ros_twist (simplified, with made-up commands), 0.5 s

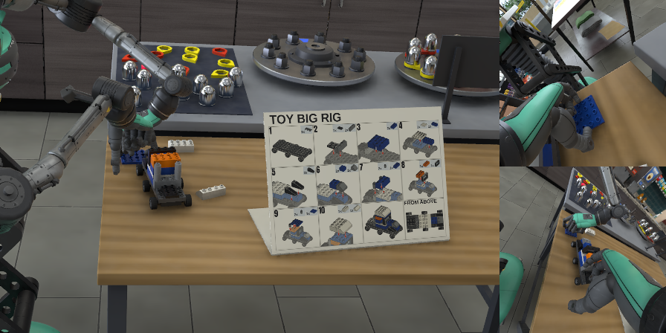R 344 -41 142, 0 0 -100, 35 94 0, 51, tips 15 2 124, 15 92 125, 6 44 74, -10 40 66, -22 39 60. L 367 239 7, 0 0 -100, 99 12 1, 35, tips 15 -13 110, 15 -81 112, 6 -43 74, -10 -40 66, -21 -39 60. Base. Camera 350 -1650 969, 15 88 -46, 99 -12 8

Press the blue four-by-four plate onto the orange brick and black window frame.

right_twist: {linear: {x: 0.000, y: 0.000, z: 0.000}, angular: {x: 0.00, y: 0.00, z: 0.00}}
right_gripper: {position: 0.051}
right_thumb: {thumb_x: 0.000, thumb_y: 0.000, thumb_z: 0.000}
right_index: {index_x: 0.000, index_y: 0.000, index_z: 0.000}
right_middle: {middle_x: 0.000, middle_y: 0.000, middle_z: 0.000}
right_ring: {ring_x: 0.000, ring_y: 0.000, ring_z: 0.000}
right_little: {little_x: 0.000, little_y: 0.000, little_z: 0.000}
left_twist: {linear: {x: 0.000, y: 0.000, z: -0.005}, angular: {x: 0.00, y: 0.00, z: 0.00}}
left_gripper: {position: 0.029}
left_thumb: {thumb_x: 0.002, thumb_y: -0.011, thumb_z: -0.008}
left_index: {index_x: 0.001, index_y: 0.007, index_z: -0.002}
left_middle: {middle_x: 0.000, middle_y: 0.000, middle_z: -0.002}
left_ring: {ring_x: 0.000, ring_y: 0.000, ring_z: -0.002}
left_little: {little_x: 0.000, little_y: 0.000, little_z: 0.000}
cmd_vel: {linear: {x: 0.000, y: 0.000}, angular: {z: 0.000}}
